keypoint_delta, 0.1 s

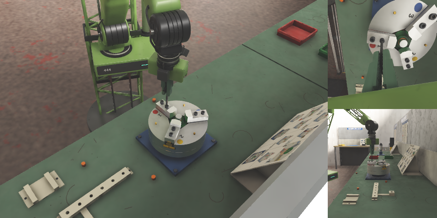R 25 643 688, 0 100 0, 92 0 -40, 5. Base. Camera 838, 2 72 70, 100 -2 0

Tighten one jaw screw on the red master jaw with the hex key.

R500507500505500498495500503 B500500500
